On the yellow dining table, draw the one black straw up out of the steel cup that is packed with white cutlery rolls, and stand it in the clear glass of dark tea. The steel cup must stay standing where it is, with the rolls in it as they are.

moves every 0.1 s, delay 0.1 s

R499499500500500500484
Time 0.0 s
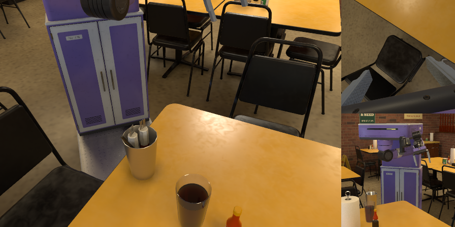C538 R548576481538591482412529463110e488552560

R500501492499502501500
R501505481498505502472
R501510468497509502500
R500514456495513503485
R498515449493515503500
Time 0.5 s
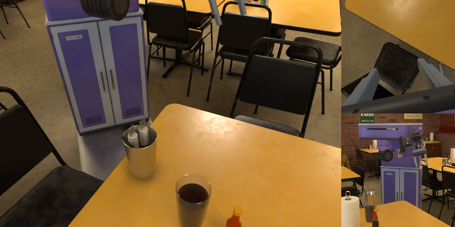C538 R549580467531591473407524473063e497556555

R495515448491515503484
R492515449490514503500
R489514449490514504484
R485513450490515505500
R482513452490515505485
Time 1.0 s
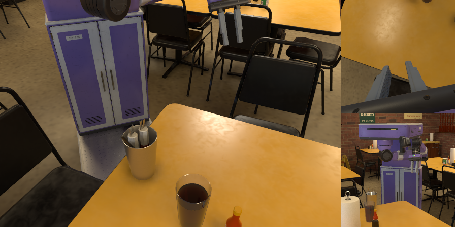C538 R545589439514586451401514497031e511569544

R480512453490514506500
R477512454491514507508
R473512455493515507500
R470512456495515506500
R468512458496515506500
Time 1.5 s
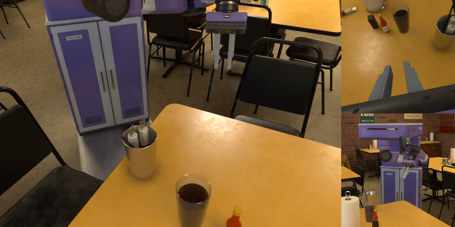C538 R532596414488578439403503524024e522582529

R465512460497514506500
R463511462498514505500
R461510464499514504500
R459510467499514504500
R457510469500514503500
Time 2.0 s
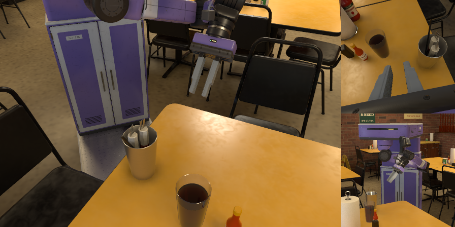C538 R512603393464574443413496549024e532588509

R456510472500514502500
R454509474499514502500
R453508478499514502500
R452507480499514503500
R455506484498512503500
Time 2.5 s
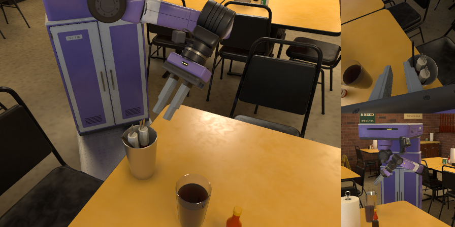C538 R488609380447572455429492570024e536592488

R461505489497510503500
R470503493497508502500
R479501495498506502500
R488500498
R495500499
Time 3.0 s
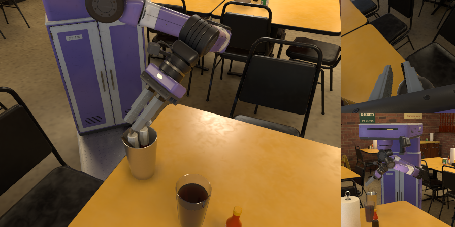C538 R473611376439568460440493579024e536596479

hold
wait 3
R499498501
hold
R499498500500501500500
hold
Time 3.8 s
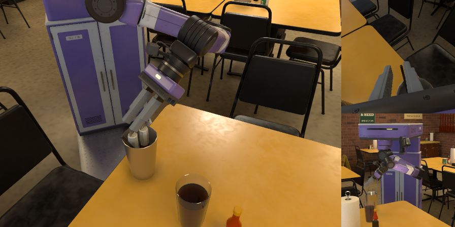C538 R473611376439568460440493579024e536596479

hold
R498500501
R494509500500501500500
R490519498501502500500
R487524497501503500500
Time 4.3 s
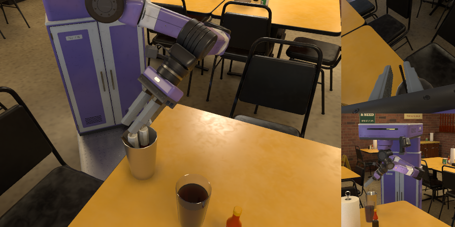C538 R471615375438568462441492581024e535598478

R487525497
R490520497
R493513498
R495506499
hold
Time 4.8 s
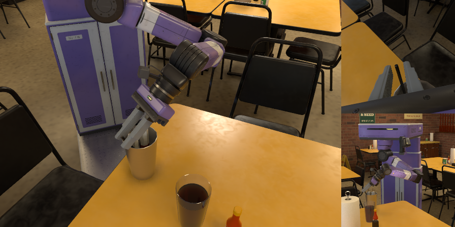C538 R467625374437568463443492582024e533604477

hold
R500499501500501500483
hold
R499499500
hold
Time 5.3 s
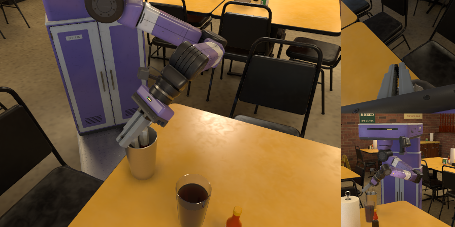C538 R467625374437568464444491582006e533604477

hold
hold
R496489497
R492479493
R489471491
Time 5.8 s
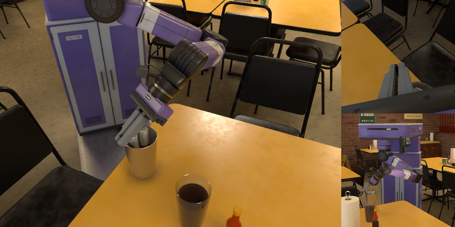C538 R465620372437568464444492582005e534601474

R488466489
R487460487
R485457486
R484455486
R483455486
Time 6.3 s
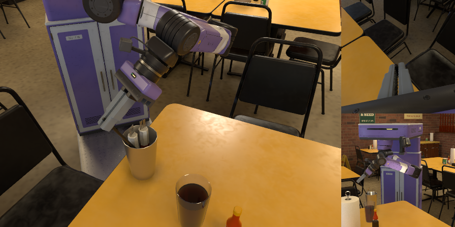C538 R458599365437569464444491582005e538586459

R485460487
R488467489
R491476493
R493484496
R497492497
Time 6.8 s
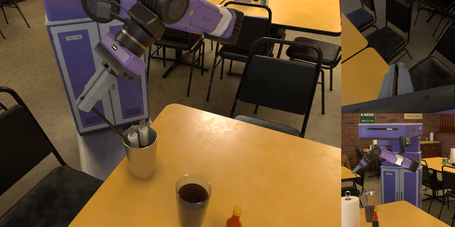C538 R453584360437568464444491582005e538574449

R499497499
hold
hold
R507493495499498500500
R516487488499496500500e499500497
R526487480498491499500e500500500
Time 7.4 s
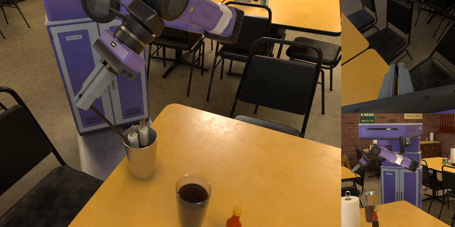C538 R455581358437568462442492581005e538573448

R533490475497486499500e502497506
R535491476497483499500e503499509
R533493478496482499500e502504509
R531494480496482499500
R530496483496482500500
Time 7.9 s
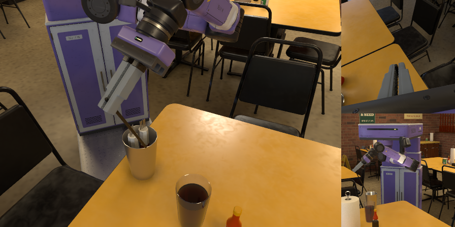C538 R473577346452566443422497562005e539573452

R530497484496482500500
R530496484496483499500e501504506
R529496485496483499500e500505503
R529498485496482499500e500502502
R532499484496482499500
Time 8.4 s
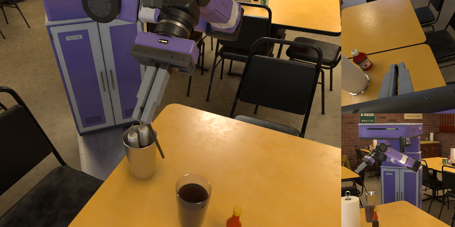C538 R490576337474562426406500534005e540574456

R533500483497483499500
R532502483497486499500
R528503484498490499500
R520504488499494499500
R512503492
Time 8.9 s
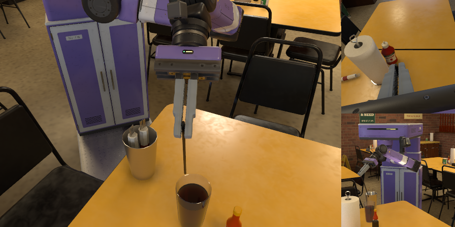C538 R507577328494558419400503509005e539575454

R506502496499499500500
hold
hold
hold
hold
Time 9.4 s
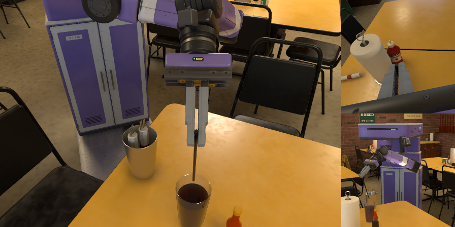C538 R509578327495557418400503508005e539576454

hold
R498498500
hold
R498498500
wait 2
R499509501
R499521502
R500534503
R500542505
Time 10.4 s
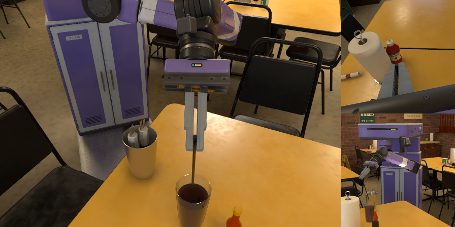C538 R509585327495557418400503508005e538582456

R501546506
R500547506
R500544506
R500539506
R500531506
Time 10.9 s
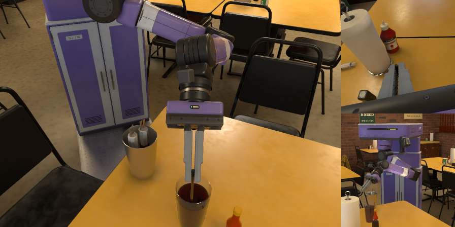C538 R510610330495557418400503508005e534600464

R500523505
R500516503
R499512502
R499506501
hold
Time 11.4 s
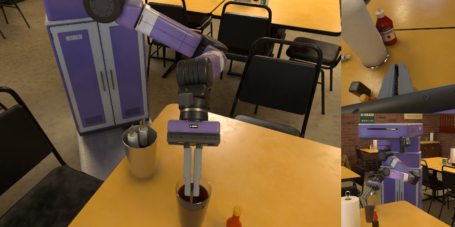C538 R510621332495557418400503508005e531606467

hold
hold
R499498501500500500535
hold
hold
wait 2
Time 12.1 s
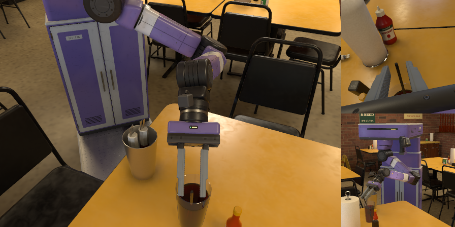C538 R510621332495557418400503508040e531606467

hold
R500495503500500500506
R500488507
R500478513500500500512e508485508
R500469518e510480511
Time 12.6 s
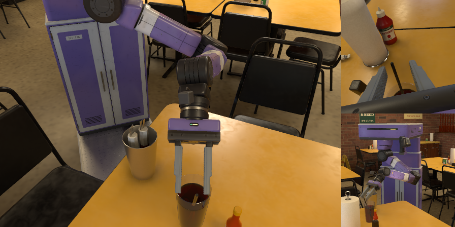C538 R510618334495557418400503508056e533603469

R500464520500500500511
R499463519
R499466516501500500508
R500472513
R499478509500501500503
